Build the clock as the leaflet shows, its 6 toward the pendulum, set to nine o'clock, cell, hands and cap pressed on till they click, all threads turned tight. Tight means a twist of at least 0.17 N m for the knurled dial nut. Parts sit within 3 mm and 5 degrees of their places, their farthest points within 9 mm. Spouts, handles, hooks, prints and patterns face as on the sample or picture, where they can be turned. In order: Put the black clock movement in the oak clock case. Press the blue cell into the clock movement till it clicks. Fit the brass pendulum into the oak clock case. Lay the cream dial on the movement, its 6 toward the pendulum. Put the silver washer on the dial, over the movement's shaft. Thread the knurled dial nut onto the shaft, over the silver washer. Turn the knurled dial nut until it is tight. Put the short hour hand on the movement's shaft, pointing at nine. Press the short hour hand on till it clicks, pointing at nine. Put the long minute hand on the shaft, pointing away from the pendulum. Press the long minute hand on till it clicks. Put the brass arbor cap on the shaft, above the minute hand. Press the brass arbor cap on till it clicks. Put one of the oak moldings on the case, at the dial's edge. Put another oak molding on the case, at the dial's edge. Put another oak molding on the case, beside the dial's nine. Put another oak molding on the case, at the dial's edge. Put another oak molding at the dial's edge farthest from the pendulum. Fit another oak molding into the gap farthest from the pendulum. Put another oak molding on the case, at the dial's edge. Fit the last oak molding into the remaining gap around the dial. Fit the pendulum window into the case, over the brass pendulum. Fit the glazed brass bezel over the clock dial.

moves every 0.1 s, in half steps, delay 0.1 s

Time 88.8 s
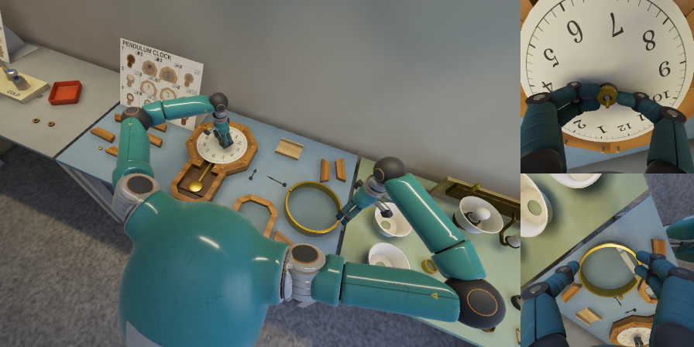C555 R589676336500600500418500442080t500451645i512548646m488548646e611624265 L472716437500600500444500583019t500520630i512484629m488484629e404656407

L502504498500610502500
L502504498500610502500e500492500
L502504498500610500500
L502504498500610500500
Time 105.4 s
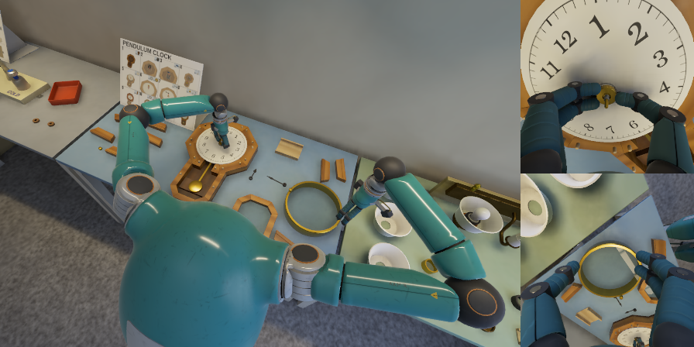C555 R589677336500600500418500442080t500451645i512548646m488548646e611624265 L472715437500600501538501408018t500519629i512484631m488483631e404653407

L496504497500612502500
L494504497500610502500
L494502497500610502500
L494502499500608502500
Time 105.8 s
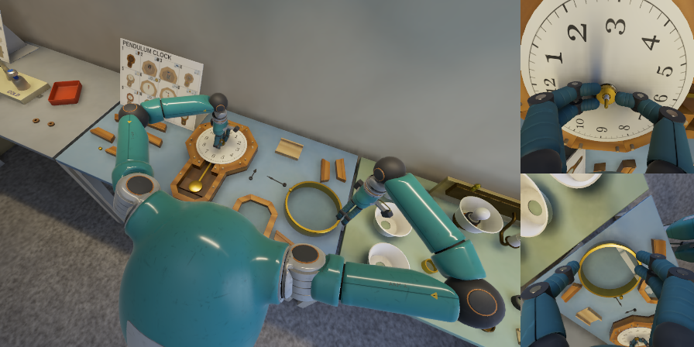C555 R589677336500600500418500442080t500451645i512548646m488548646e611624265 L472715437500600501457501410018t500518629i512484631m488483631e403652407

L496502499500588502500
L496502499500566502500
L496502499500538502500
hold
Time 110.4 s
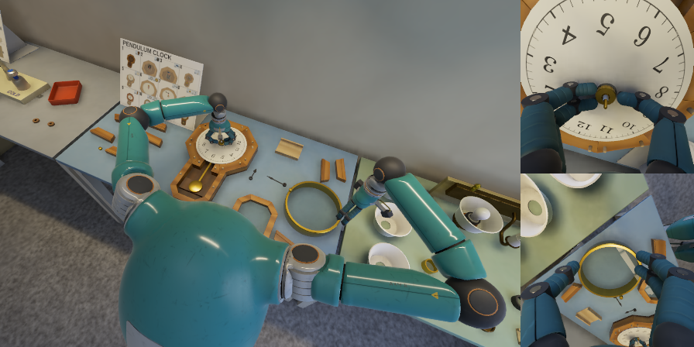C555 R589677336500600500418500442080t500451645i512548646m488548646e611624265 L471715437500600500400500491024t500521630i512480631m488480631e403655406

Lt500497500i500505500
Lt500496500i500505500
L498502500500504500500t500500499i500501499m500502499
L498502500500526500500t500499498i500503498m500504498
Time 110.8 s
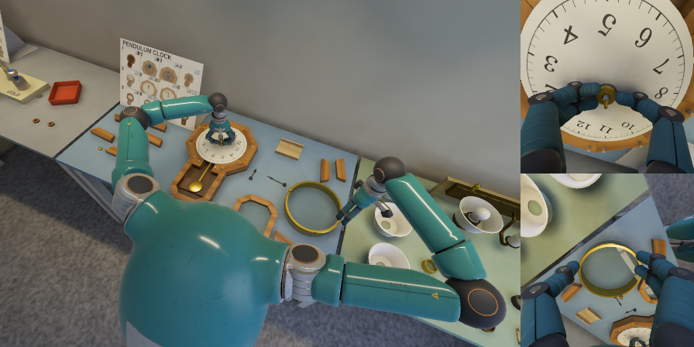C555 R589677336500600500418500442080t500451645i512548646m488548646e611624265 L471715437500600500400500492019t500519630i512484632m488481631e403655406

L500502502500552500500t500496497i500505497m500506498
L500500502500578500500t500495497i500506497m500507497
L500500502500598500500
L500500502500608502500t500494498i500506497
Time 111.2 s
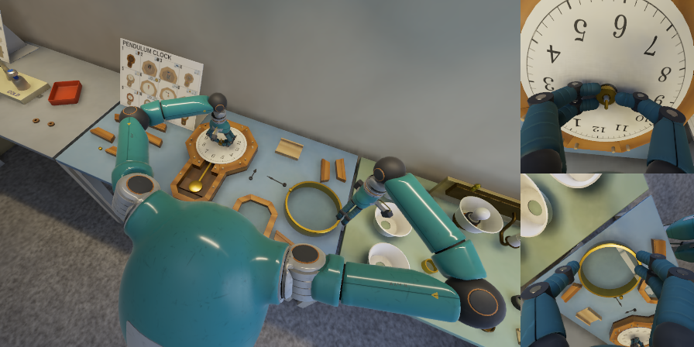C555 R589677336500600500418500442080t500451645i512548646m488548646e611624265 L471715437500600500411500545018t500519629i512484631m488482631e403655406

L500500502500612502500
L502500502500612502500
L502500500500610500500e502492502
L502500498500610500500
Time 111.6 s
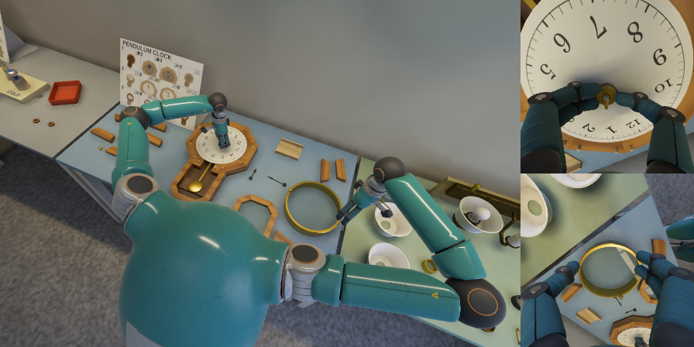C555 R589677336500600500418500442080t500451645i512548646m488548646e611624265 L471715437500600500464500593018t500518629i512484631m488482631e403655406

L502500498500610502500
L502500498500610502500
L502500498500612502500
L502502498500612502500
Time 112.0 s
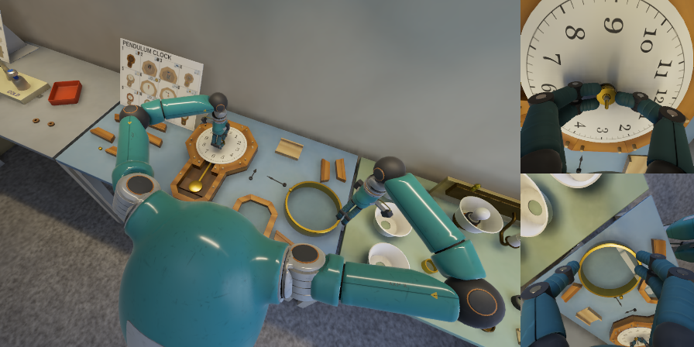C555 R589676336500600500418500442080t500451645i512548646m488548646e611624265 L471715438500600501544500590018t500519629i512484631m488482631e403654407

L501502496500610502500
L501500496498610502500
L501502494498610502500
L499502494500612502500
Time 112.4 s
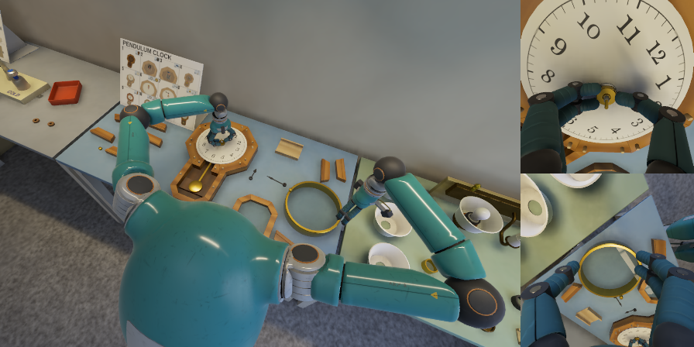C555 R589677336500600500418500442080t500451645i512548646m488548646e611624265 L472715438500600500598500518018t500519629i512484631m488482631e404654407

L499502494500612502500e498492500
L499502494498610502500
L497502493498610502500
L497502495500612502500
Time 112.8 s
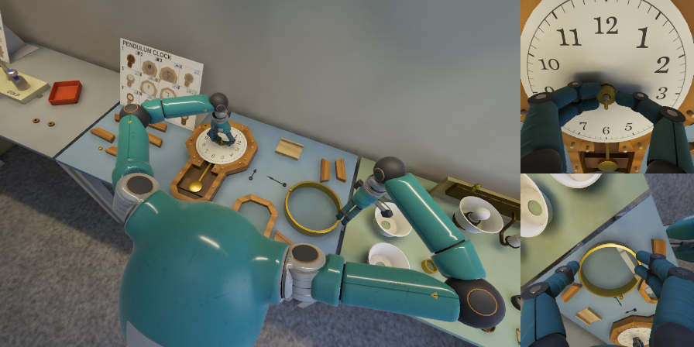C555 R589677336500600500418500442080t500451645i512548646m488548646e611624265 L472715437500600500585500448018t500519629i512484631m488482631e404653407

L497504495500612502500
L494504497500612502500
L494504497500610502500
L494504497500610502500
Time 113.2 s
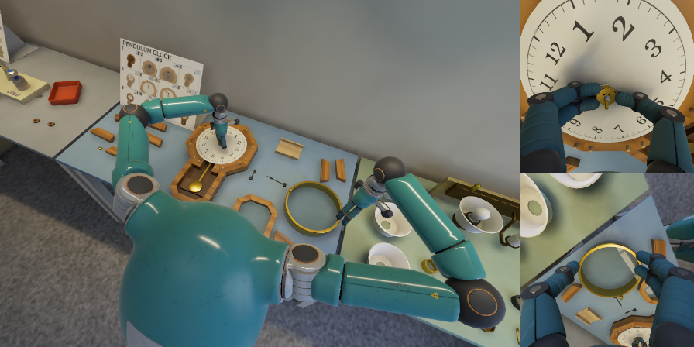C555 R589677336500600500418500442080t500451645i512548646m488548646e611624265 L472715437500600501508501400018t500518629i512484631m488482631e403653407

L494504497500606502500
L494502499498590502500i500508496
L496502499498568502500
L496502499500538500500
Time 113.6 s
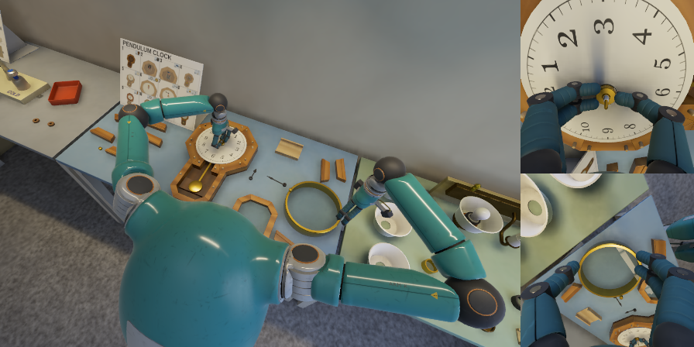C555 R589677336500600500418500442080t500451645i512548646m488548646e611624265 L471715437500600500445500417018t500518629i512484631m488482631e403653407

hold
hold
L496502499500522502500t500494497i500509495m500508497
L496502499500544502500t500488493i500514492m500513494
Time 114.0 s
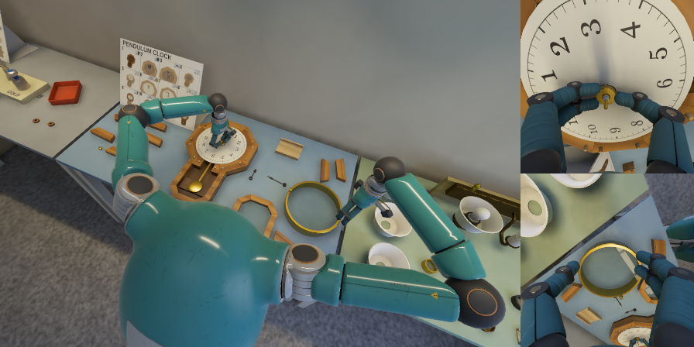C555 R589677336500600500418500442080t500451645i512548646m488548646e611624265 L471715437501600500438501421018t500518629i512484631m488482631e403653406

L496502499500554502500t500483490i500518489m500517491e498492500
L496502499500550500500
L496502499500532500500m500518491
Li500519489
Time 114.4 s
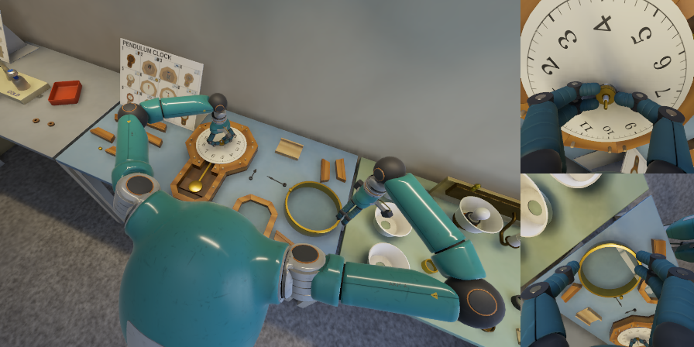C555 R589677336500600500418500442080t500451645i512548646m488548646e611624265 L471716437500600500414501449018t500518629i512483631m488482631e403652407

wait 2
L496500499t500491495i500510495m500509496
L496498499t500500499i500501500m500501500
Lt500502500i500498500m500498500
Lt500503500i500497500m500497500
Lt500505500i500496499m500496499
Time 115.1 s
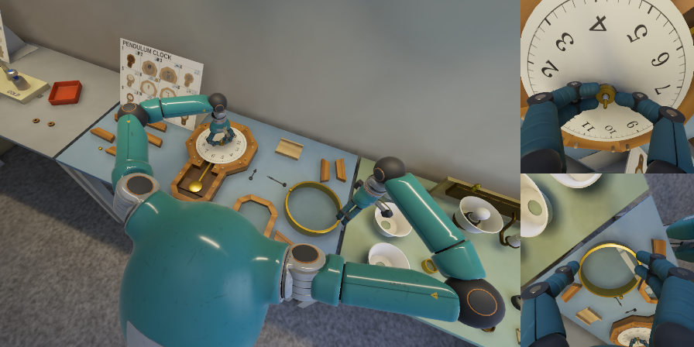C555 R589676336500600500418500442080t500451645i512548646m488548646e611624265 L471715437500600500413500451021t500519629i512482632m488480632e403652406

L498502500500494500500t500507500i500492499m500493499
L500502500500474500500m500495499
L502502500500448500500i500496500m500497500
L502500500500420500500i500499500
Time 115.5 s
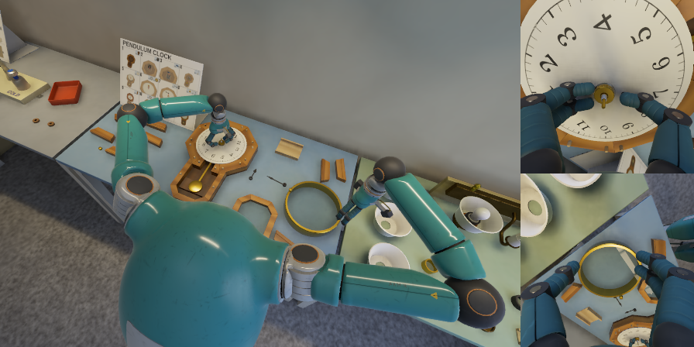C555 R589676336500600500418500442080t500451645i512548646m488548646e611624265 L471716437500600500424500435034t500525629i512475631m488475631e403652406

L500500500500402498500
L502500500500392498500m500501500
L502500498500390498500
L502500498500390498500
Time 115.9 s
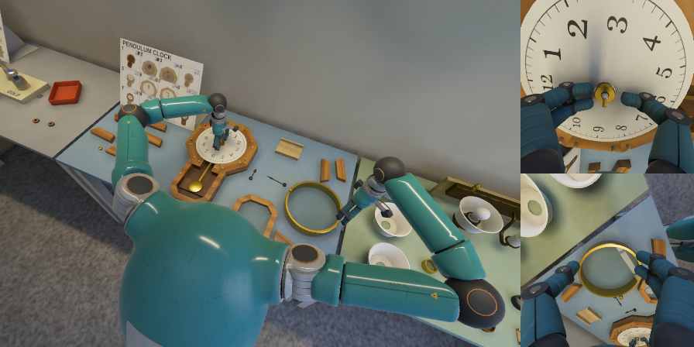C555 R589676336500600500418500442080t500451645i512548646m488548646e611624265 L471716437500600500492500400034t500526629i512475631m488475631e403653406

L502500500500388498500e502496500
L502500502500388500500
L502500502500390500500
L500502500500390498500
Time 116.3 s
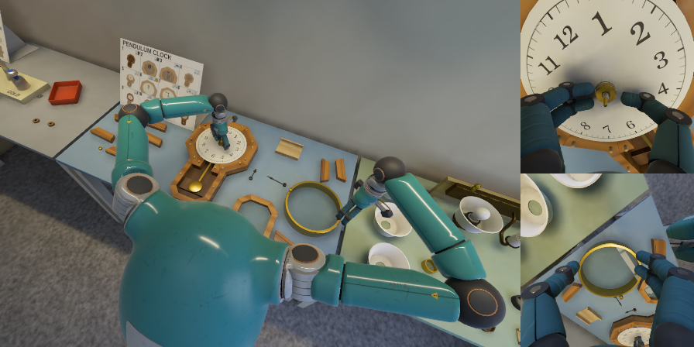C555 R589676336500600500418500442080t500451645i512548646m488548646e611624265 L471716437500600500561500420034t500526629i512475631m488475631e403653407

L500500500500390498500
L500500502500390500500
L502500502500388500500
L500500502500388498500
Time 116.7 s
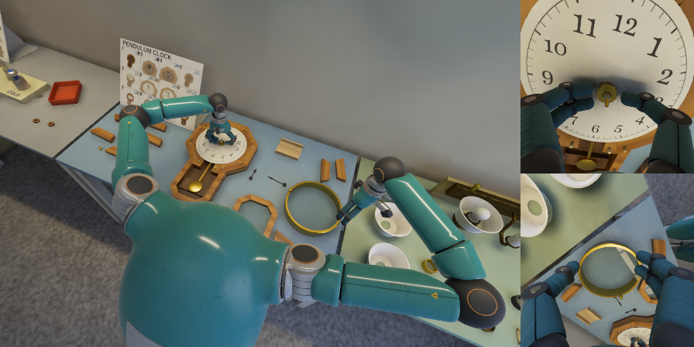C555 R589677336500600500418500442080t500451645i512548646m488548646e611624265 L471716437500600500600500502034t500526629i512475631m488475631e404654407

L498500502500390498500e498496500
L498500502500390500500
L500500502500390500500
L500500500500388498500
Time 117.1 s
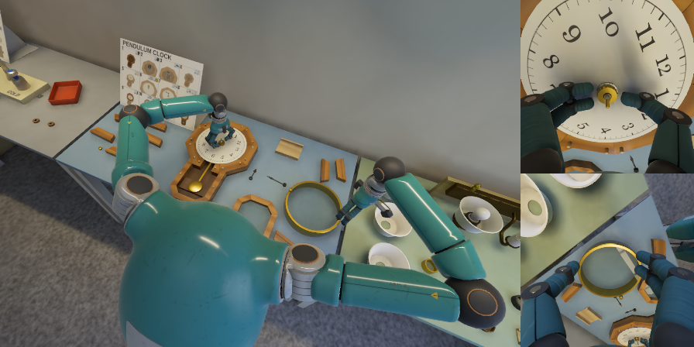C555 R589676336500600500418500442080t500451645i512548646m488548646e611624265 L471716437500600500566500575034t500526629i512475631m488475631e404654407

L498500500500390498500
L498500500500390500500
L498500500500390500500
L500500500500388498500e498496500
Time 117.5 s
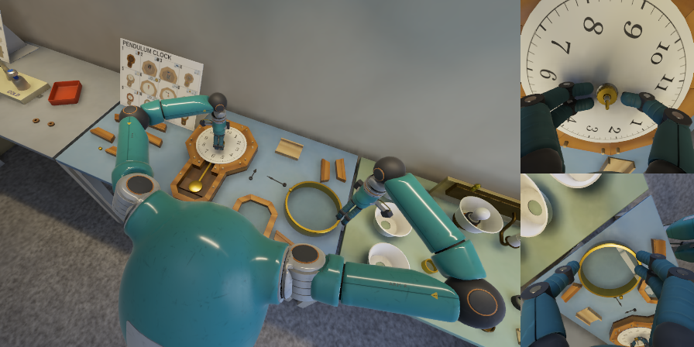C555 R589676336500600500418500442080t500451645i512548646m488548646e611624265 L471716437500600500500500600034t500526629i512475631m488475631e403655406

L498500500500390498500
L498498500500390500500
L498500498500390500500
L500500498500390498500
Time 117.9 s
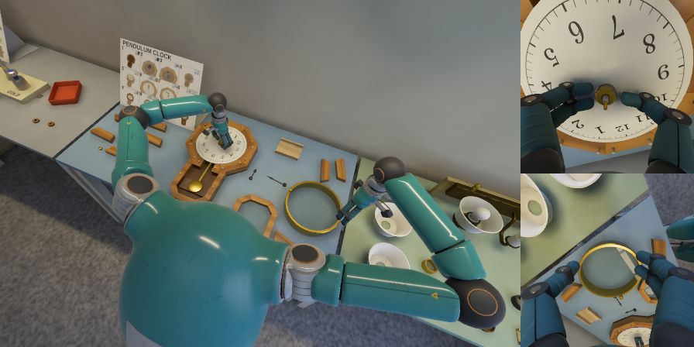C555 R589676336500600500418500442080t500451645i512548646m488548646e611624265 L470716437500600500419500559034t500526629i512475631m488475631e403655406

L500500498500394498500t500496501i500505500m500505500
L500500500500410498500t500495501
L500502500500432500500i500505500m500505500
L500500500500462500500t500497500i500505500m500505500
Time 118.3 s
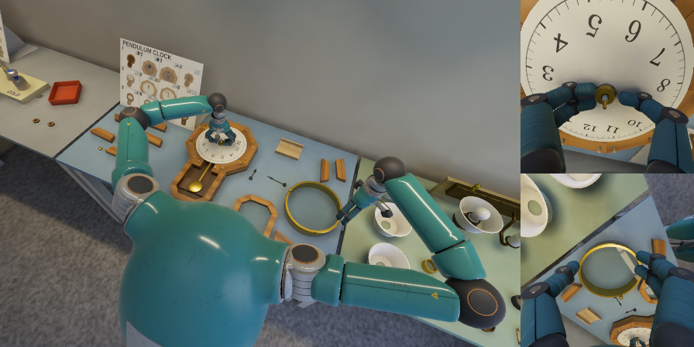C555 R589676336500600500418500442080t500451645i512548646m488548646e611624265 L470716437500600500400500496025t500522630i512479631m488480631e403656406

L500500500t500498500i500505500m500502500
Lt500497500i500505500m500500499
Lt500497500i500505500
Lt500496499i500500499
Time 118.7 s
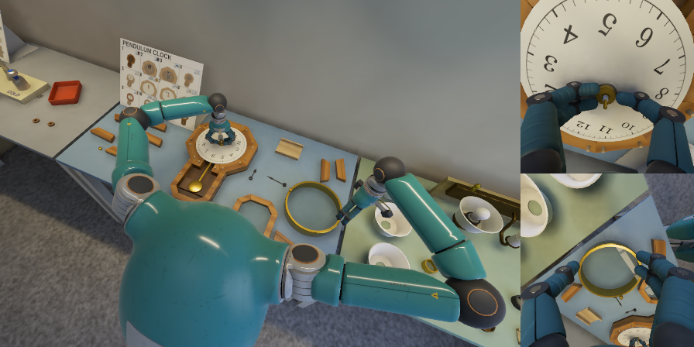C555 R589677336500600500418500442080t500451645i512548646m488548646e611624265 L471716437500600500400500491021t500520630i512483631m488480631e403656406

Lt500501499i500501499
Lt500494496i500507496m500506498
L498500500500504500500t500488492i500513493m500512495
L498500502500522500500t500487493i500514493m500512495e498492500
L498500502500546500500t500486492i500515492m500514494
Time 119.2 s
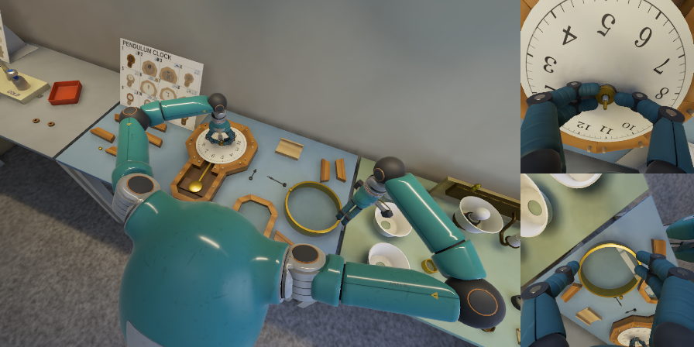C555 R589677336500600500418500442080t500451645i512548646m488548646e611624265 L471716437500600500400500497018t500517628i512483631m488481630e403655406

L498500502500572502500t500484491i500517491m500515493
L500500502500588502500t500484489i500517490m500516491
L500500502500580502500
L500500502500560500500
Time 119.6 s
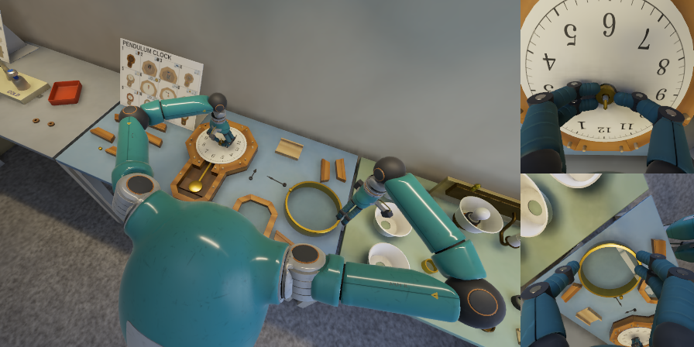C555 R589677336500600500418500442080t500451645i512548646m488548646e611624265 L470716437500600500411500546018t500517629i512483631m488481630e403655406

L500500500500532500500t500485490m500515492
L500500500500512500500t500488493i500513493m500512494
Lt500489493m500511494
hold
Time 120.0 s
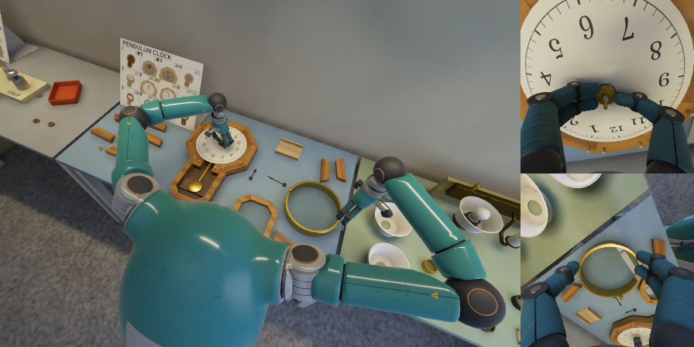C555 R589677336500600500418500442080t500451645i512548646m488548646e611624265 L470716437500600500423500564018t500517629i512483631m488481630e403655406

L500500500500502500500
L500500500500522500500
L500500500500546500500
L500500500500570500500
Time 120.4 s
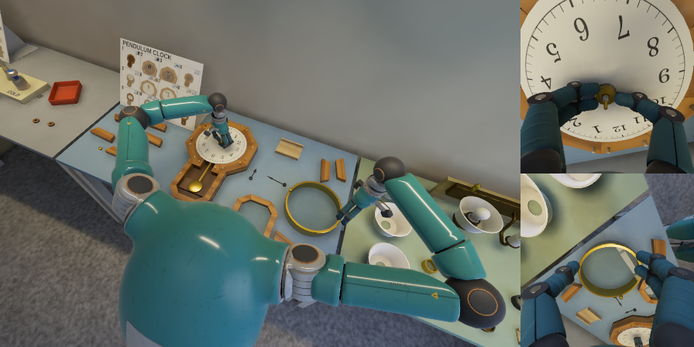C555 R589677336500600500418500442080t500451645i512548646m488548646e611624265 L470716437500600500431500573018t500517629i512483631m488481630e403655406

L500500500500588502500
L500500498500580502500
L500500498500560500500t500487492i500514492m500512494
L500500498500532500500t500485491i500515491m500514493
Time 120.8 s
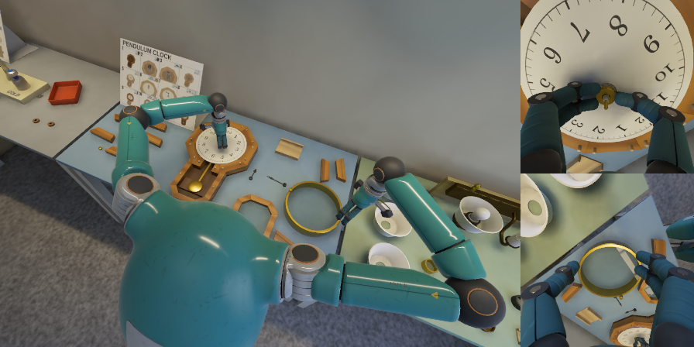C555 R589677336500600500418500442080t500451645i512548646m488548646e611624265 L471716438500600501481499598018t500518629i512484631m488482630e403655406

Lt500483489i500516490m500515492
hold
hold
L500500498500524500500
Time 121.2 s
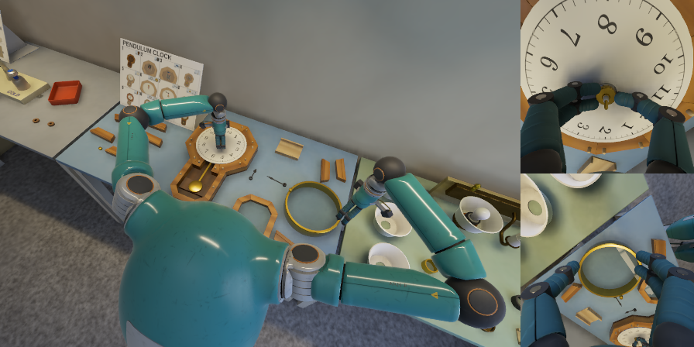C555 R589677336500600500418500442080t500451645i512548646m488548646e611624265 L471716438500600501491499600018t500518629i512484631m488482630e403655406

L500500498500548502500
L500500498500558502500
L501500496498554500500
L501500496498534500500
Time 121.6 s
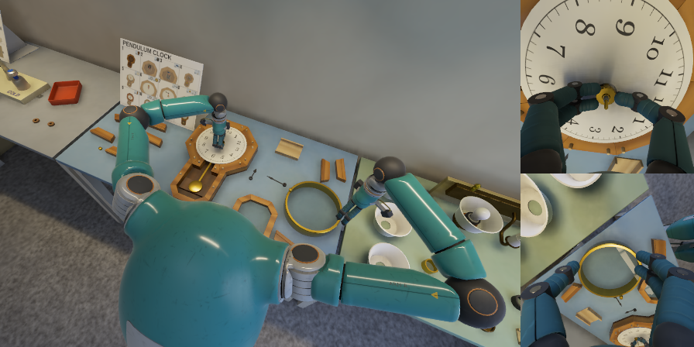C555 R589677336500600500418500442080t500451645i512548646m488548646e611624265 L471716438500600501524499597018t500518629i512484631m488482630e403655406

hold
hold
L501500496500522500500
L501500496500548502500
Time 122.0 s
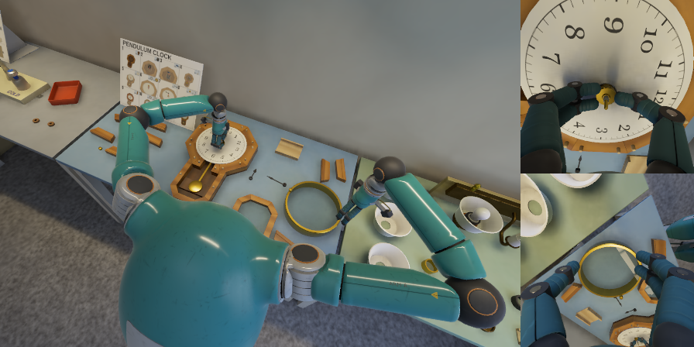C555 R589677336500600500418500442080t500451645i512548646m488548646e611624265 L471716438500600501540499592018t500518629i512484631m488482630e403655406

L499500494500572502500e498492500
L499500494500588502500
L499500494500580502500
L499500496500560502500
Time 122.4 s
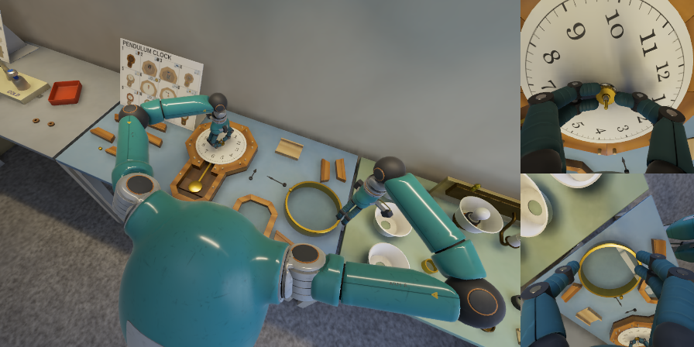C555 R589677336500600500418500442080t500451645i512548646m488548646e611624265 L471716437500600501579499561018t500518629i512484631m488482630e403654406

L499500496498534502500
hold
hold
hold
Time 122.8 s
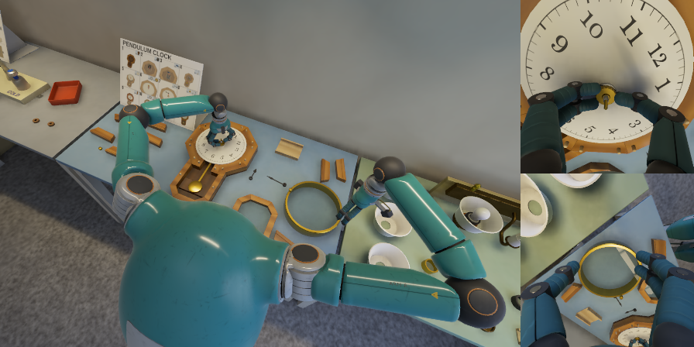C555 R589677336500600500418500442080t500451645i512548646m488548646e611624265 L471716437500600500590500543018t500518629i512484631m488482630e403654406

L499500496500522500500
L499500496500546500500
L497500495500572502500
L497500495500588502500
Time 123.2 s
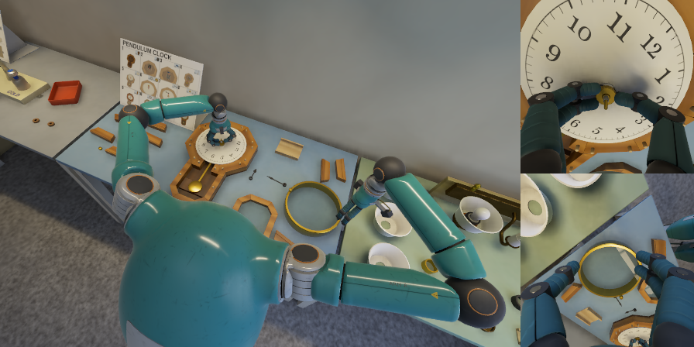C555 R589677336500600500418500442080t500451645i512548646m488548646e611624265 L471716437501600500599499512018t500518629i512484631m488482630e403654406

L497500495500580502500
L497500495500560502500
L496500497500534502500
L496500497
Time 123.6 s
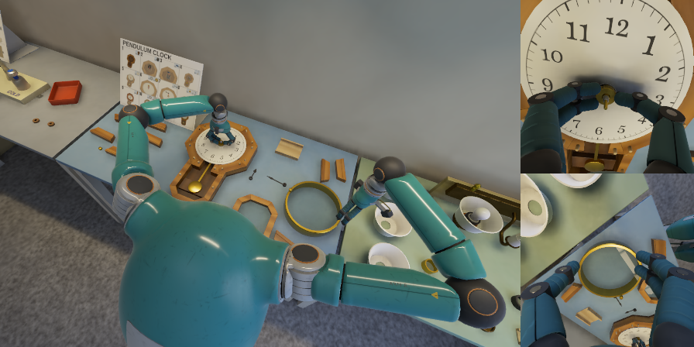C555 R589677336500600500418500442080t500451645i512548646m488548646e611624265 L471716437500600500595500467018t500518629i512484631m488481630e403654406

hold
hold
L496500497500524500500
L496500497500548500500
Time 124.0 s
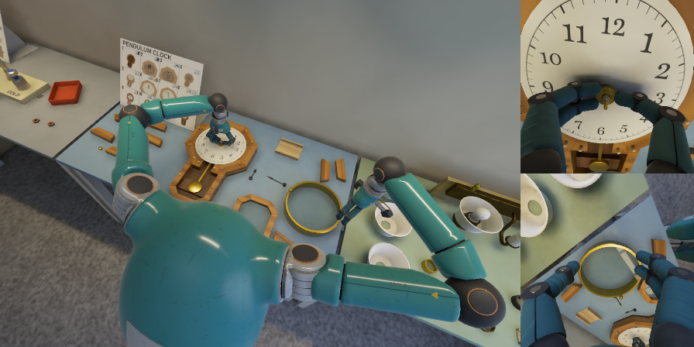C555 R589677336500600500418500442080t500451645i512548646m488548646e611624265 L471716437501600500592499460018t500518629i512484631m488481630e403654406

L494500497500558502500
L494500497502554502500
L496500497502534502500
L496500499
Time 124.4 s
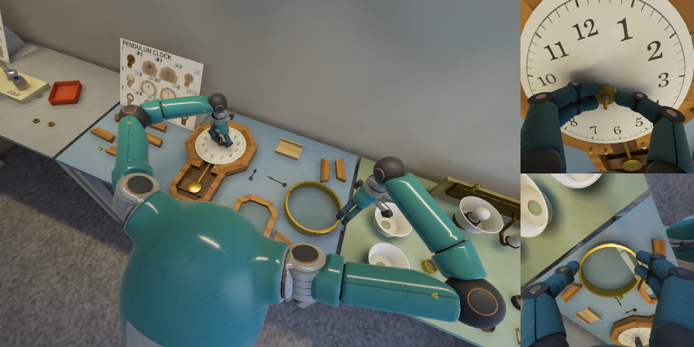C555 R589677336500600500418500442080t500451645i512548646m488548646e611624265 L471716437500600500573500432018t500518629i512484631m488481631e403654406

hold
hold
L494500499500526500500t500484490i500517489m500516491
L494500499500550500500
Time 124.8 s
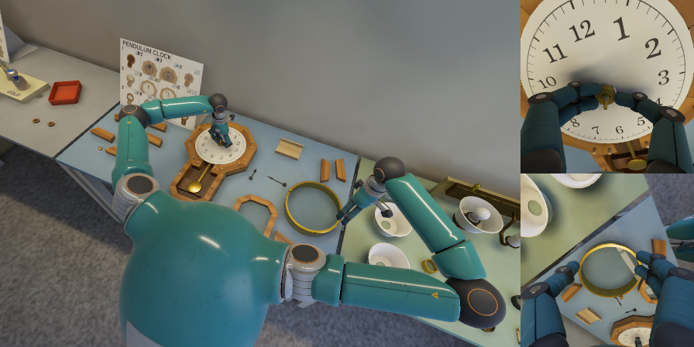C555 R589677336500600500418500442080t500451645i512548646m488548646e611624265 L471716437500600500566500425018t500518629i512484631m488482631e403654406

L494500499500558502500
L496500499500554502500e498492500
L500500500500536500500
hold
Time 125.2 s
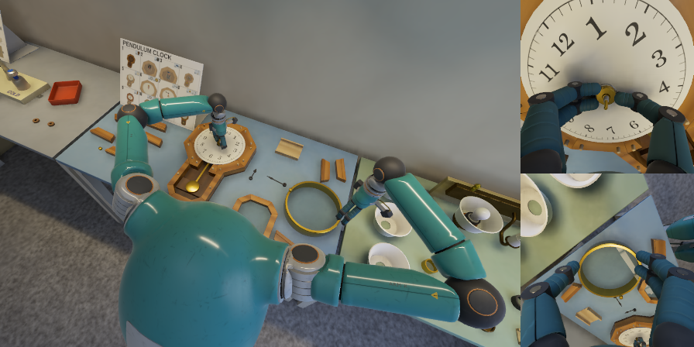C555 R589677336500600500419500442080t500451645i512548646m488548646e611624265 L470716436500600500537500407018t500518629i512484631m488482631e402653406

hold
L502498500t500487493i500513492m500512493
L502496500t500496498i500505498m500504498
Lt500501500i500499500m500499500
L502496500500500500500t500502500i500498500m500498500
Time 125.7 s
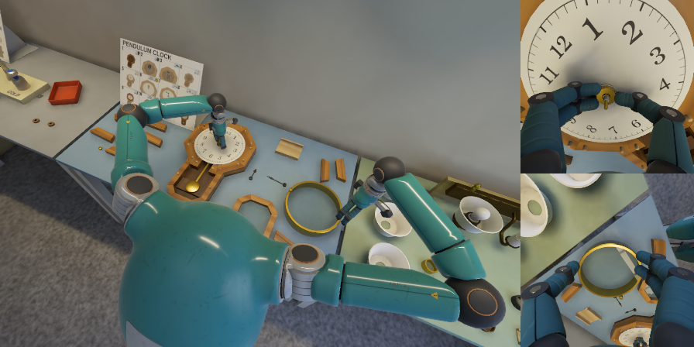C555 R589677336500600500418500442080t500451645i512548646m488548646e611624265 L470715436500600500536500407018t500518629i512484631m488482631e402652406

L500496500500486500500t500504500i500496500m500496500
L498498498500470500500t500505500i500495500m500495500
L498500498500462500500t500506500i500492500m500495500
L498500500500462500500
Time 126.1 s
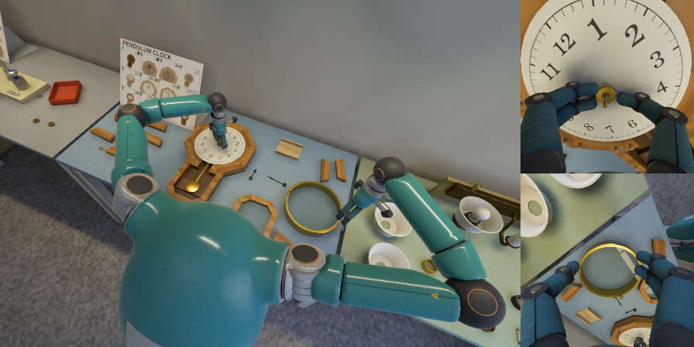C555 R589676336500600500418500442080t500451645i512548646m488548646e611624265 L470715436500600500546500411025t500521629i512481631m488478631e402652406

L498500500500476500500
hold
hold
hold
